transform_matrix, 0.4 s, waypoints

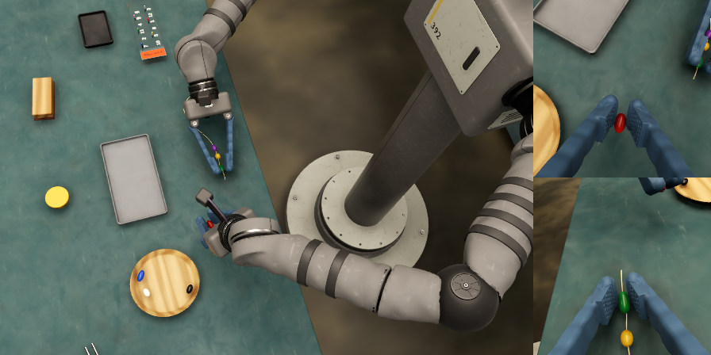R 557 -7 24, 2 88 -47, 100 -2 1, 10. L 629 120 72, 16 -51 -84, -95 -32 1, 10. Camera 752 478 1203, -22 -34 -92, -94 33 10
right matrix: 0.006 1.000 0.023 0.557 0.472 -0.023 0.881 -0.007 0.881 0.005 -0.472 0.024; gripper: 0.010
left matrix: 0.276 -0.947 0.164 0.629 -0.796 -0.321 -0.513 0.120 0.538 0.011 -0.843 0.072; gripper: 0.010

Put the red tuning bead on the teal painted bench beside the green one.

right matrix: 0.006 1.000 0.023 0.557 0.473 -0.023 0.881 -0.007 0.881 0.005 -0.473 0.024; gripper: 0.007
left matrix: 0.026 -1.000 0.013 0.570 -0.823 -0.029 -0.568 0.070 0.568 0.003 -0.823 0.048; gripper: 0.008
